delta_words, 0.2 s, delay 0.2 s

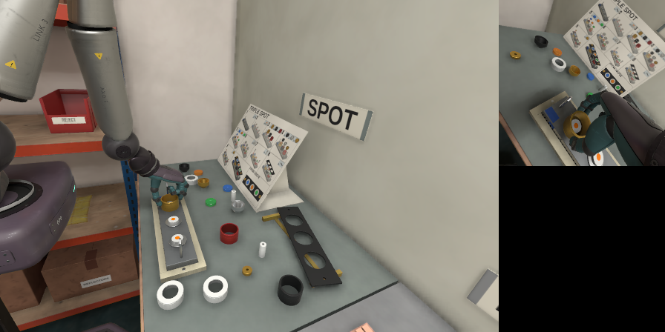R -217 412 598, -1 100 0, 69 0 72, 49, tips 15 15 125, 24 79 126, 7 79 125, -10 40 66, -22 39 60. Base. Camera 472, 3 43 90, 100 -7 0

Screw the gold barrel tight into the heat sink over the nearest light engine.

R right 1 cw 33 close 19t503529493i499483497m499482496r500500495l502500495 B500500500
